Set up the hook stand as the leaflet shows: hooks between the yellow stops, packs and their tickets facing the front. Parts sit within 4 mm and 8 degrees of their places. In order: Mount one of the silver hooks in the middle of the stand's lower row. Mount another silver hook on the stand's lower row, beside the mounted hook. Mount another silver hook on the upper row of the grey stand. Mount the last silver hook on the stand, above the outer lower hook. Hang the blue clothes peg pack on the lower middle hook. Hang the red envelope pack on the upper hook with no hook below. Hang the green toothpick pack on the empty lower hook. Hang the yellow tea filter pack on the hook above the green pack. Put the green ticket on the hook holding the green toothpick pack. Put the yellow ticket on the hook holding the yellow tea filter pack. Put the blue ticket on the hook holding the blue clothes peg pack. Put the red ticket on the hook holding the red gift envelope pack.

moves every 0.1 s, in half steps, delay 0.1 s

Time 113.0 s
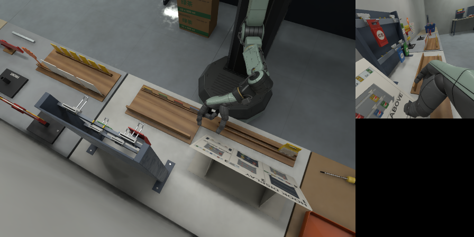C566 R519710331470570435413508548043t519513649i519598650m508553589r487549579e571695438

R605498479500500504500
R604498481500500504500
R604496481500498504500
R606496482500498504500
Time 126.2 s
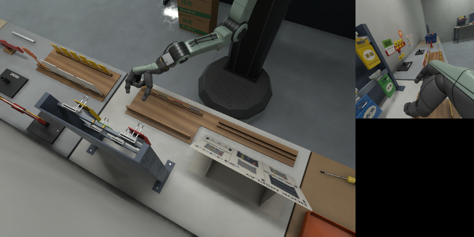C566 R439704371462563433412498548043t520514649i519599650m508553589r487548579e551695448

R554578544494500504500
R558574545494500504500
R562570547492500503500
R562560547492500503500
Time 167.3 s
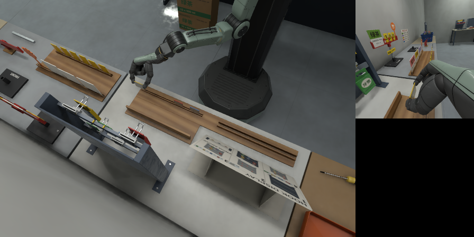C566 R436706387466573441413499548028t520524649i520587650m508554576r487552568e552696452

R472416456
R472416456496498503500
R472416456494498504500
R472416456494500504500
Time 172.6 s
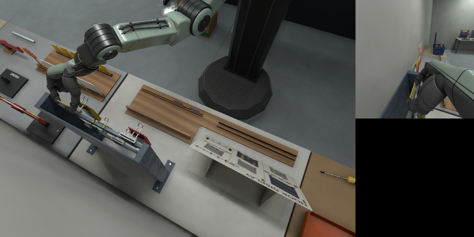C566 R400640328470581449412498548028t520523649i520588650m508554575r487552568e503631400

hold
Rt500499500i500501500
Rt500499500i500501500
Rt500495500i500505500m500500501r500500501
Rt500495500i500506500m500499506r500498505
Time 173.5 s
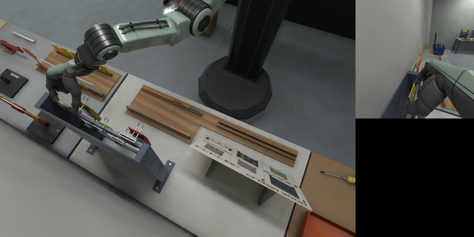C566 R401640328470581449412498548038t520517649i520595650m508553583r487551574e504632400

R518492533m500499505r500498504
R527488551
R536492564
R548502567
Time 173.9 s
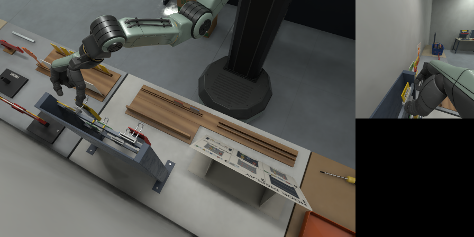C566 R404639334470581449412498548037t520517649i520595650m508552589r487548579e505639403

R556516564
R564538551
R571558536
R574572526498500499500
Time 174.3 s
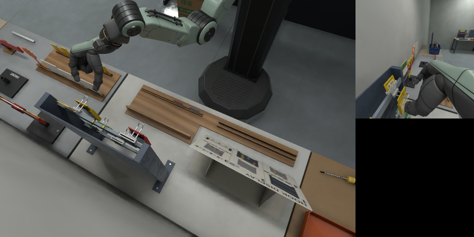C566 R416642348470580449412497548037t520517649i520595650m508552589r487548579e511655410

R572576521
R571578518
R570578516500500500500
R572580517
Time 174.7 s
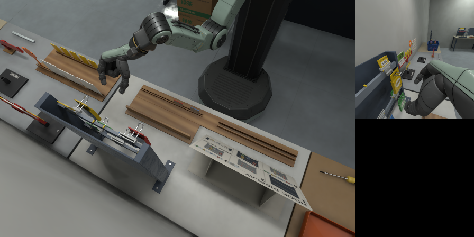C566 R432658353469580448412498548037t520517649i520595650m508552589r487548579e524672417

R572578517498500499500
R570578516
R569578518
R569576518500500500500
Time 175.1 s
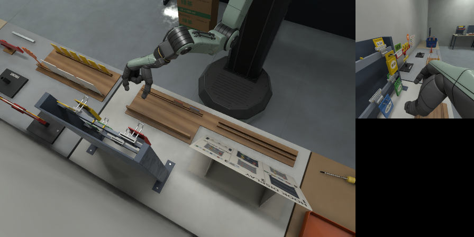C566 R448675356469579447412498548037t520517649i520595650m508552589r487548579e539685427

R569576518497500501500
R572576517
R572578517
R569578518
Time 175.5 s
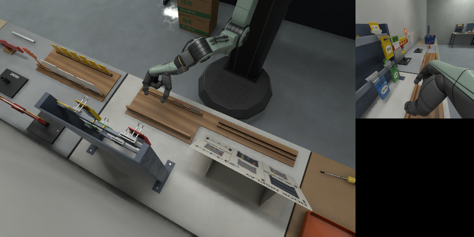C566 R464692360468578446412498548037t520517649i520595650m508552589r487548579e554693439

R569576518498500499500
R569576518497500501500
R570576516
R574572517
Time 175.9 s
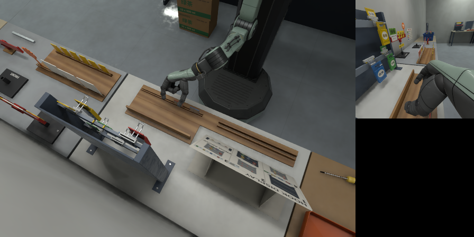C566 R479709363468577445413498548037t520517649i520595650m508552589r487548579e566698453

R575568518
R575560518
R569550518498500499500
R553534514
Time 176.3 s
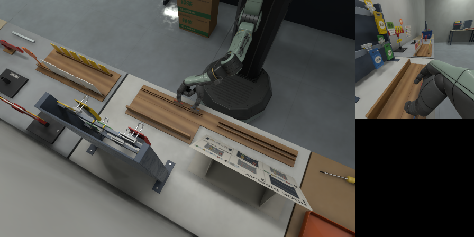C566 R498725367467577445413498549037t520517649i520595650m508552589r487548579e574699468

R534520507
R516510503501498498500
hold
hold
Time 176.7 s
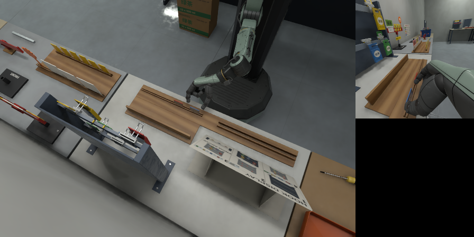C566 R504729369467576444412498548037t520517649i520595650m508552589r487548579e575699471

hold
R498506495t500497500i500503500
R497514492
R493524488
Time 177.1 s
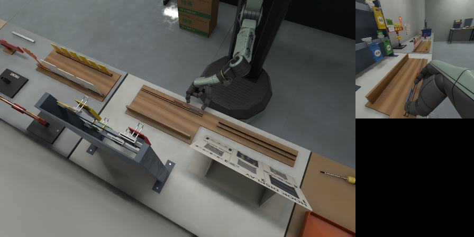C566 R504730368468577444412498548039t520516649i520596650m508552589r487548579e574699471

R492532485
R493528488
R495518493
R497508496
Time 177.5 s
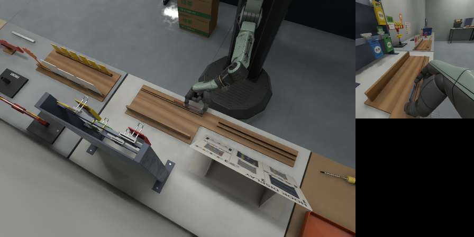C566 R502736366468577444412498548041t520514649i519598650m508552589r487548579e574699468

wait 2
Rt500502500i500499500
Rt500506500i500495500
hold
Rt500505500i500495500
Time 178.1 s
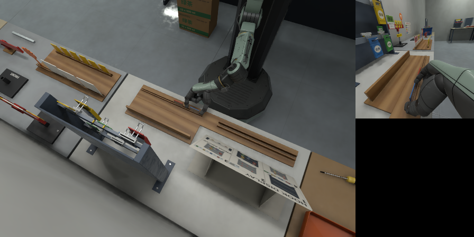C566 R502736365468577444412498548037t520518649i519595650m508552589r487548579e574699468

Rt500504500i500494500
hold
Rt500503500i500494500
Rt500499500i500499500
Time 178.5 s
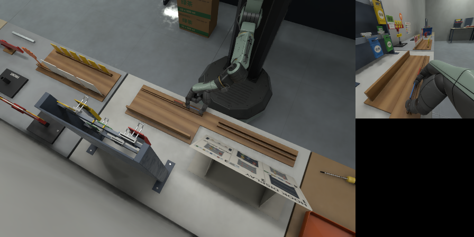C566 R502736365468577444412498548030t519522649i520589650m508552589r487548579e574699468

Rt500504499i500495499m500500499
Rt501510498i501490498m500500496r500500497
Rt501513498i502487498r500500496
R500494500m500500496
R500488500t501513498i502487498m500500496r500500497
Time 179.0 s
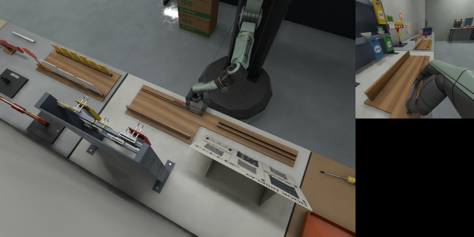C566 R502736365468577444412498548028t520523648i520587650m508552586r487548576e574699468

R500484500m500500496r500500497
R501480498m500500496r500500497
R499474497m500500496r500501497
R496468498m500500496r500501497
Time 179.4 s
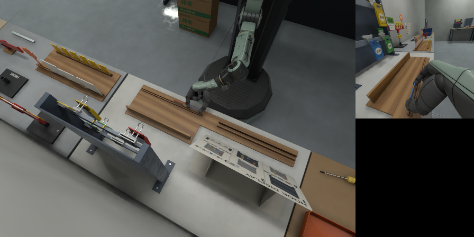C566 R502732365468577444412498548027t520523648i520587650m508552581r487548573e574699468

R489460495
R478452490497500501500m500501497r500501497
R456450477495500502500
R436450467494500504500
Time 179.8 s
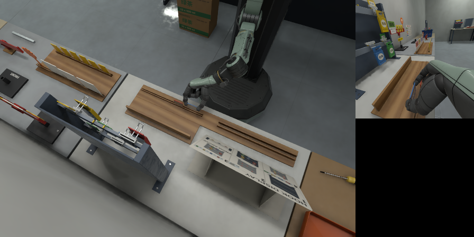C566 R498723364468576443412499548028t520523648i520587650m508553576r487550569e573699465

R427448463493500505500m500501500r500502499
R427448463493500505500
R427446463493502505500
R427446463492502503500
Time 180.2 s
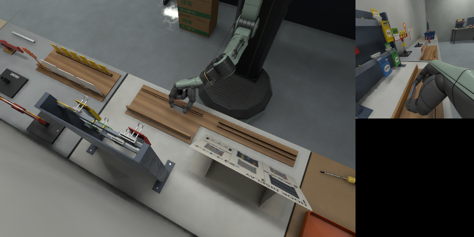C566 R482711355466572440412498548028t520523648i520587650m508554576r487552568e567698454

R426448460492500503500
R425448462493500505500
R427448463493500505500
R427448463494500504500
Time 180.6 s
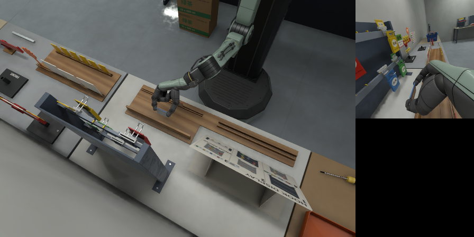C566 R465700347464568436412498548028t520523648i520587650m508554576r487552568e558695442

R426448460494502504500
R424452459491502505500
R424460455494500504500
R426468451496500503500
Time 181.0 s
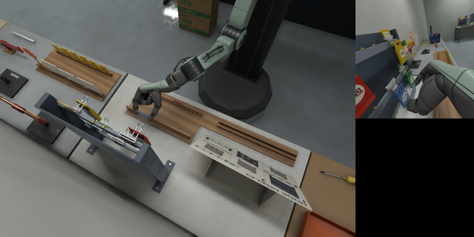C566 R446688337462563432412499548028t520523648i520587650m508554576r487552568e544687427

R430478451496500503500
R439490455497500501500
R456496466
R475498479
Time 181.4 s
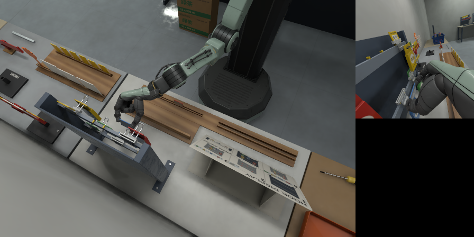C566 R434685328461562431412499548028t520523648i520587650m508554576r487552568e536680420

R491500491
R499500497
hold
hold
hold
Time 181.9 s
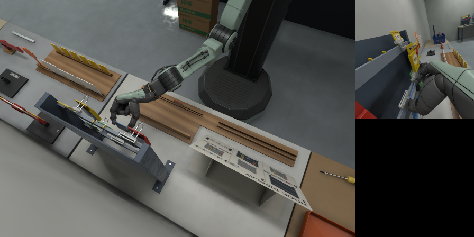C566 R432684326461562431412499548028t520523648i520587650m508554576r487552568e534677417

R494504484495502502500
R484506468489502504500
R480506459
R481506462
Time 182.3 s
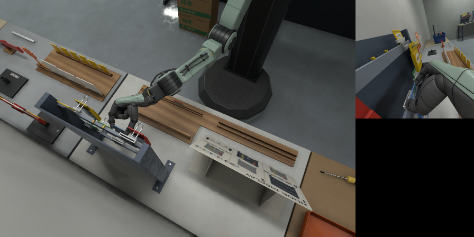C566 R429685321460558429413499549028t520523648i520587650m508554576r487552568e533676415

R486506473499500502500
R493504488
R498502495
R500504500
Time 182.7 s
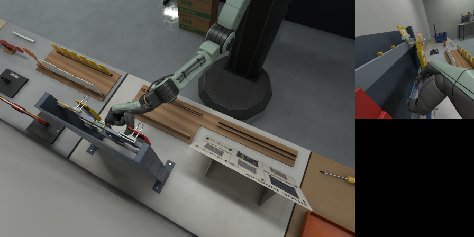C566 R426686316459557429413499549028t520523648i520587650m508554576r487552568e530671411

hold
R501502503
R503502504
hold
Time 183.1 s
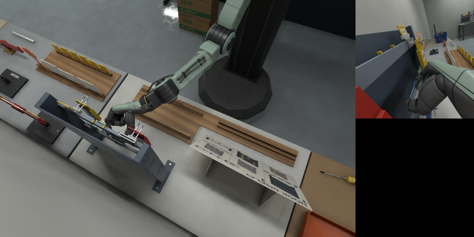C566 R427687316459557429413499549028t520523648i520587650m508554576r487552568e530671411

R500502500504500497500
R499502497509500495500
R496500494514500493500
R497500492517500493500
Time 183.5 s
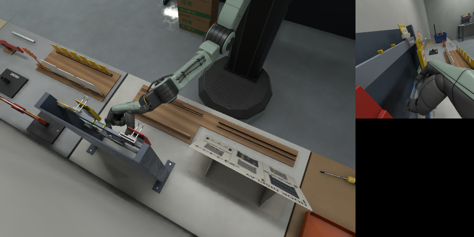C566 R427687316460561431413499549028t520523648i520587650m508554576r487552568e530671410

R498500495512500494500
hold
R500504500501500498500
hold
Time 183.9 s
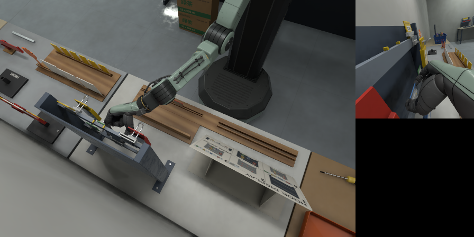C566 R426688316463567436413499549028t520523648i520587650m508554576r487552568e528667407

R500498500
R498498499503500499500
R498498495511500496500
R495500491520500490500
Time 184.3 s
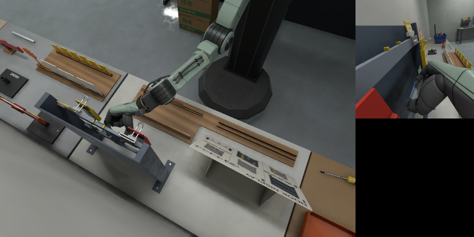C566 R426687316463568437413499549028t520523648i520587650m508554576r487552568e527666407

R494500488527500486500
R495500491527500486500
R498498495518500491500
hold
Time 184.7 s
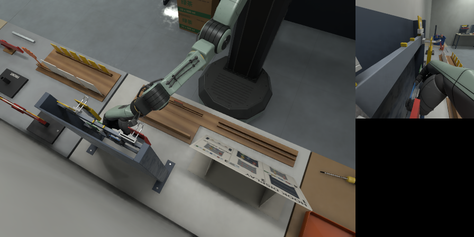C566 R425688314470581450413498549028t520523648i520587650m508554576r487552568e523656400

hold
hold
Rt501510499i500491498
Rt500503500i500497500
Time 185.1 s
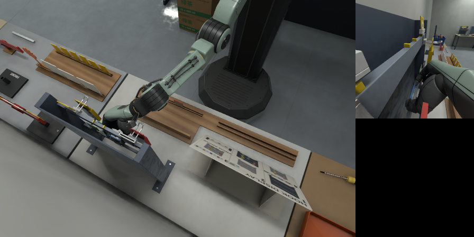C566 R426688314471582451413498549028t520523648i520587650m508554576r487552568e522654399

Rt500499500i501500500
Ri501501500
Rt500499500
Ri500501500
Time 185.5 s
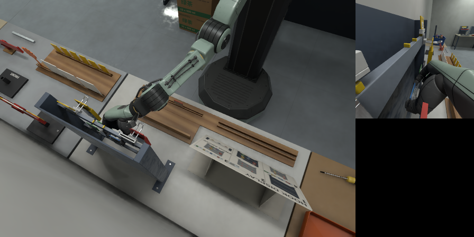C566 R426688314471582451413498549031t520521648i520589650m508554576r487552568e522654399

Rt500497500i500503500
Rt500495500i500507500m500499504r500498503
Rm500500507r500499506
Rt500498500i499503500m500500507r500499506
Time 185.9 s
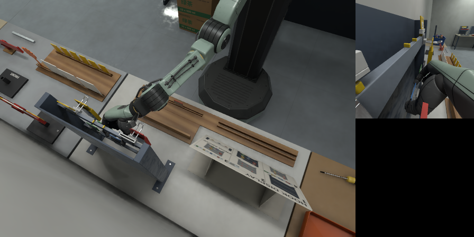C566 R426688314471582451413498549037t520518649i520593650m508554578r487551569e522654399

R501500503t500501500m500500507r500499507
R505500509t500501500m500499506r500499506
R512500521m500499505r500498505
R522500542
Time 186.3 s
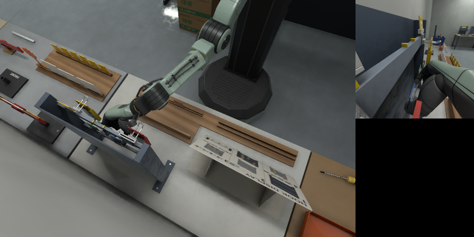C566 R426688316471582451413498549037t520517649i519595650m508553587r487549578e523655399

R531500561
R538502574
R544506579
R550520577498500499500
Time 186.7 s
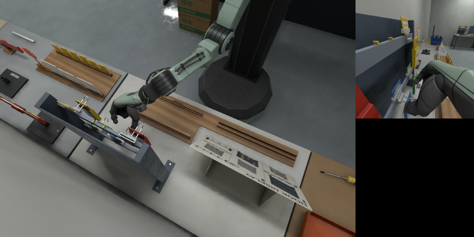C566 R434688329471582451413498549037t520517649i519595650m508553589r487548579e528668409

R554534572497500501500
R558546565m500500501
R560554560497500501500
R561556558496500503500
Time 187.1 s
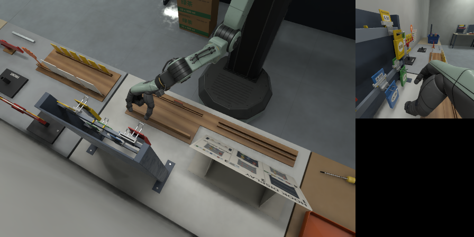C566 R446696344470581449413498549037t520517649i519595650m508553589r487548579e539683423

R561558558496500503500
R560556555
R562558556497500501500
R559558557495498502500
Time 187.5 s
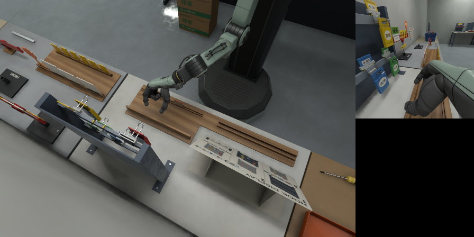C566 R461710358469579447413498549037t520517649i519595650m508553590r487548579e556695443

R559556557
R562554556497500501500
R562552556
R558548554
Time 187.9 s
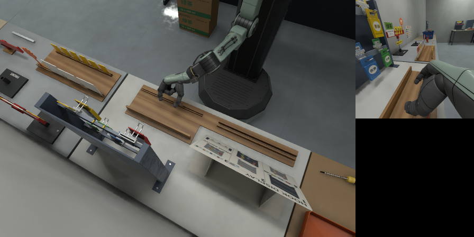C566 R475722371468577445412498548037t520517649i519595650m508553590r487548579e569699460

R552540549498500499500
R538530536
R525520523500500500500
R513510511
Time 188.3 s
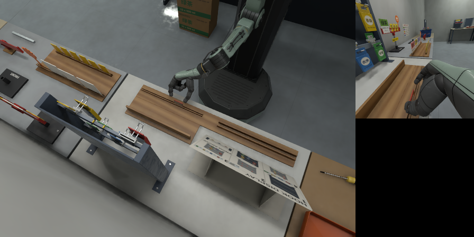C566 R484728379468577444412498548037t520517649i519595650m508553590r487548579e576699471

R503502504
hold
hold
R497506496t500499500i500501500
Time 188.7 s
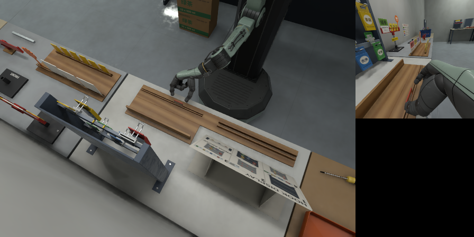C566 R484729379468577444412498548037t520517649i519595650m508553590r487548579e577699472

R497516492t500497500i500503500
R493526488
R492532485
R493526486
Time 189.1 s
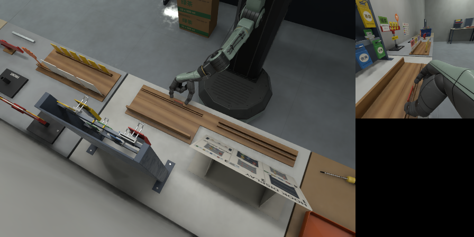C566 R483733378468577444412498548041t520515649i519597650m508553590r487548579e576699470

R495518491
R497510496
hold
hold
